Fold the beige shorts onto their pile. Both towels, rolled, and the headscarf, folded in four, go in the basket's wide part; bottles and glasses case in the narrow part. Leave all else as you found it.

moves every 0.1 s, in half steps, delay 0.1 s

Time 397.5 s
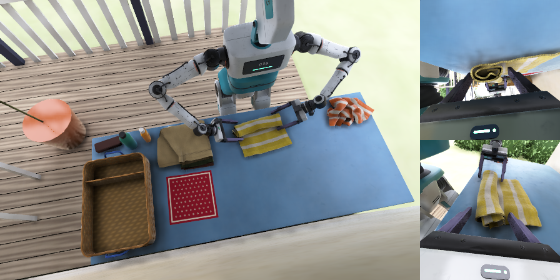C568 R536817395584551520523500403104e427745420 L588818410416550481522499402104e686759481

R502500499500500500497
L500500500500500500497
R500500500500500500497
L500500500500500500497
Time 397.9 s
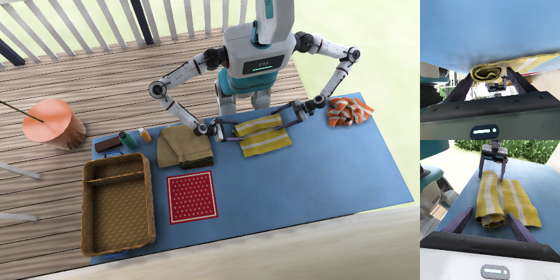C568 R536817395584551520523500403098e427745420 L588818410416550481522499402098e686759481

R500500500500500500497
R500500500 L500500500500500500497
R500500500500500500497
R500498500 L500498500500500500497
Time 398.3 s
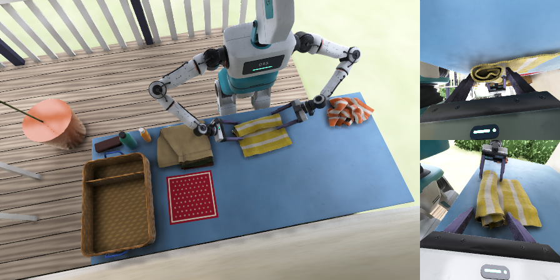C568 R536817395584551520523500403092e427745420 L588818410416550481522499402092e686759481

R500496500500500500497
L500496500500500500497
R500498500500500500497
L500500500500500500497
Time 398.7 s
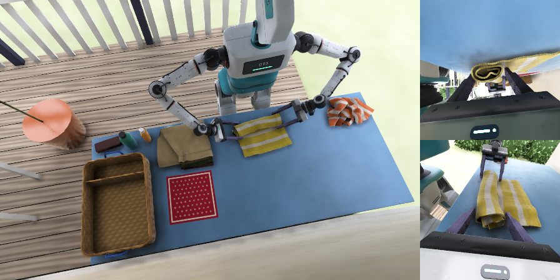C568 R536817395584551520523500403086e427745420 L588817410416550481522500402086e686759481

R500500500500500500497
L500500500500500500497
R500500500500500500497
L500500500500500500497
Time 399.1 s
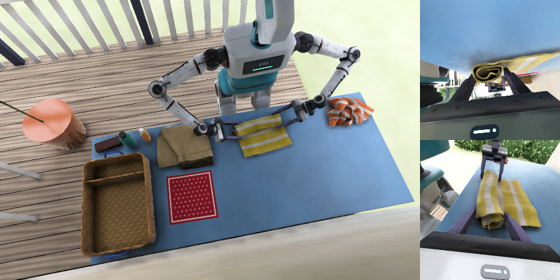C568 R536817395584551520523500403080e427745420 L588817410416550481522500402080e686759481

R500500500500500500497
L500500500500500500497
R500500500500500500497
L500500500500500500497
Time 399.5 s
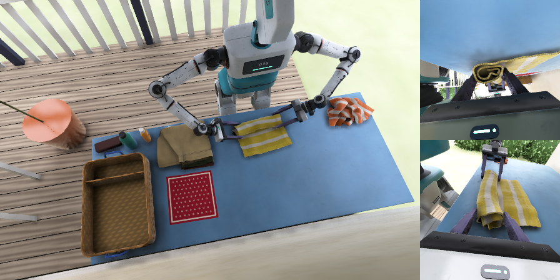C568 R536817395584551520523500403074e427745420 L588817410416550481522500402074e686759481

R500496500504502499497 L499496498503500503500
R501482496513508494500 L501482489508498512497
R502468493520514489497 L504468482513496519500
R502462493523518486500 L506462479516496522497
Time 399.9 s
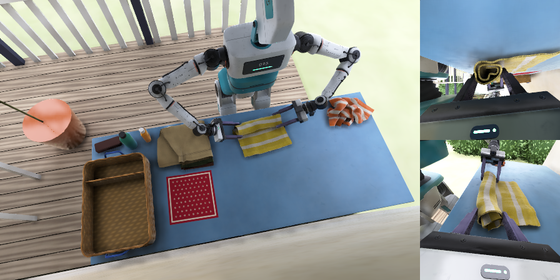C568 R536813394587545519517507402068e426744421 L589813408412544482523507403068e686760481

R502464495525516485497 L506464479518496521500
R502472493526512489500 L504470482521494518497
R502478493528510495497 L502476482522492516500
R502480493528508495500 L503480484524492515497
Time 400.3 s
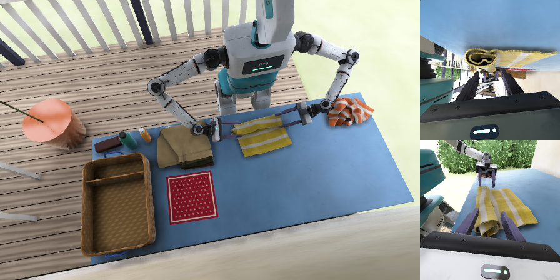C568 R536807392592535517508526404062e426744423 L590806404407534484525525407062e685762479

R501480491528508495497 L503482484526492514500e500498487
R501482491530508494500 L502482482526492514497e500498487
R501480491528510495497 L502480482524492515500
R499480492528510495500 L503480484524492515497
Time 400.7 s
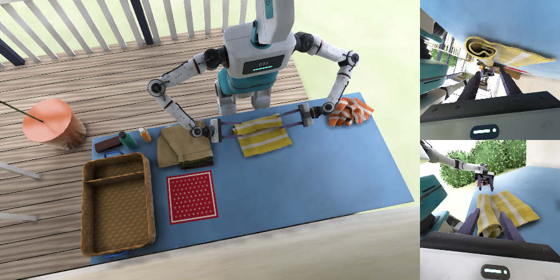C568 R537802390595527518504546411056e426744422 L590802401405526485526546415056e685762476

R500482494524508496497 L504482486521492512500
R501492496514504497500 L503492490511494507497
R501498497504500499497 L501498497503498503500
L500500500500500500497
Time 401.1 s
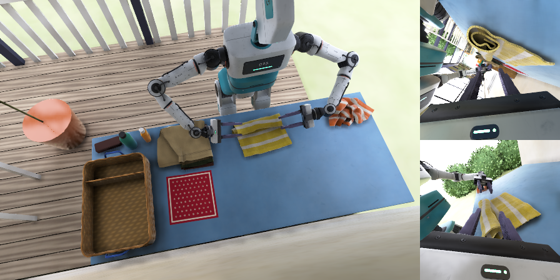C568 R537800389596523518502556417050e426745422 L591800399404522483527556421050e684763476

R500500500500500500497
L498500501500500500497
R500500500500500500497
R500500500500500500540 L501500502500500500540
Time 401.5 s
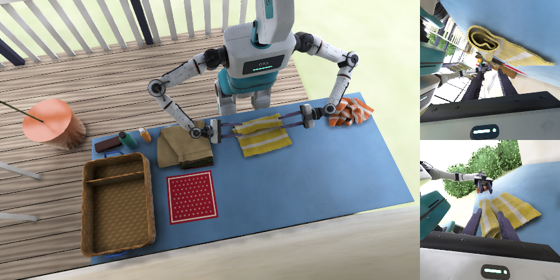C568 R537800389596523518502556417044e426745422 L591800399404522483527556421044e684763476

R499504503490496501540 L500504506492504494540
R499508509476490504540 L497508516480506486540
R499510511468488507540 L496510520473508482540
R499510509468486507529 L496512520473508482534
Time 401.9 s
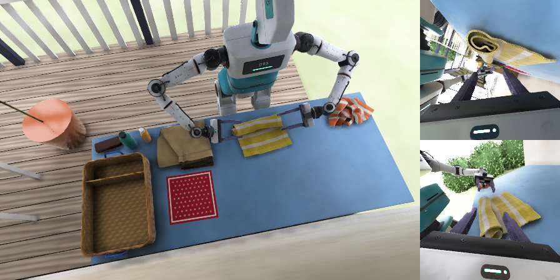C568 R537801391594528519505543410084e426744422 L590801401405528484528543414084e685761477

R499512509468486507500 L496512520473508484500
R499512509468486507500 L496512520475508481500
R497510510468486507500 L496510520475508481500
R497510510468486507500 L496510520473508482500
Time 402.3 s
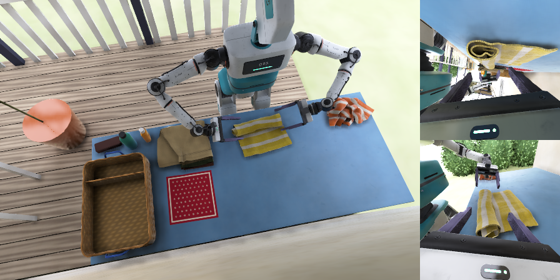C568 R536804393590538521514521403107e426743423 L589804406409538483526521406108e686758480

R499512509468486507500 L498512520473508482500
R498512507468488507500 L498512520475508483500
R498518507479490505500 L496518514483506487500
R499528504491496505500 L498528507493504492500
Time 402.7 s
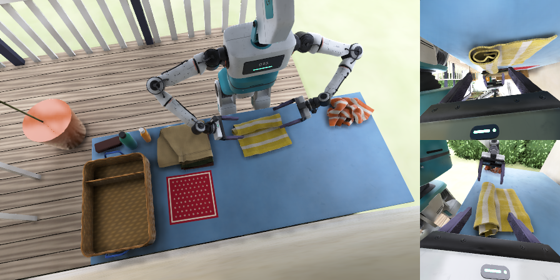C568 R536807395586546520523500403107e425743424 L589807410413545480522500403108e687755483

R501534502 L499534503501502496500
R500534500499500504500 L499534503502500495500
R500534500499500504500 L498534501
R500534500499500504500e506504487 L498534501501500496500e497508491
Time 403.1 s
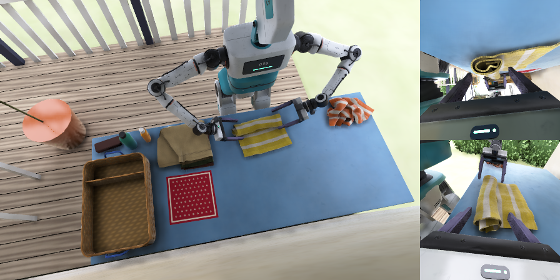C568 R536814395585549520523500403107e426745422 L588814410415548481522500402108e686758482

R501524502 L498524501
R500508500
hold
hold
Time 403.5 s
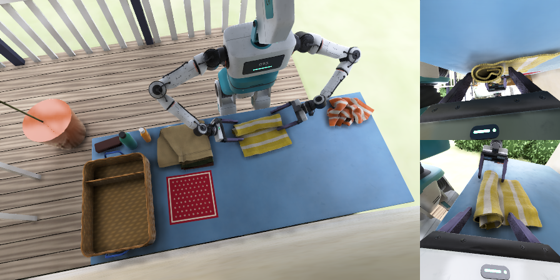C568 R536817395584550520523500403107e427745420 L588817410415549481522499402108e686759481

R499500498501500502460 L502500499502500499460
R499500498500500500460 L500500500500500500460
R499500498500500500460 L500500500500500500460
hold
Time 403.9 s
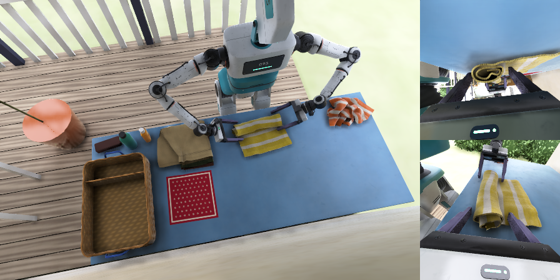C568 R536817395584550520523500403107e427745420 L588817410415550481522500402098e686759481

L500500500500500500466
hold
R502500499500500500460
hold
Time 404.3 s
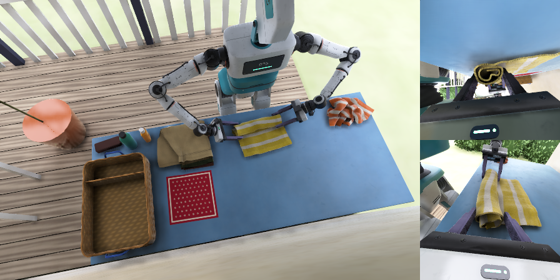C568 R536817395584551520523500403067e427745420 L588817410415550481522500402068e686759481

R500500500
hold
R500500500500500500496
hold
